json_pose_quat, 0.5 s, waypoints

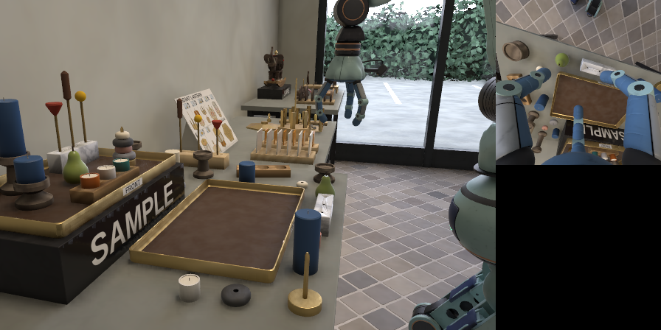R 337 130 252, 0 -1 -100, 0 100 -1, 81, tips 0 -54 146, 39 23 147, -39 23 147. Base. Camera 74 1124 428, 45 -84 -29, -88 -47 1
{"arm": {"position": [0.337, 0.130, 0.252], "rotation": [0.002, 0.000, 1.000, -0.004], "gripper": 0.081, "thumb": [0.000, -0.054, 0.146], "index": [0.039, 0.023, 0.147], "middle": [-0.039, 0.023, 0.147]}, "base": [0.000, 0.000, 0.000]}

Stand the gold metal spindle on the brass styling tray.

{"arm": {"position": [0.298, 0.244, 0.220], "rotation": [0.000, 0.000, 1.000, 0.000], "gripper": 0.039, "thumb": [0.000, -0.034, 0.147], "index": [0.020, 0.012, 0.147], "middle": [-0.020, 0.012, 0.147]}}
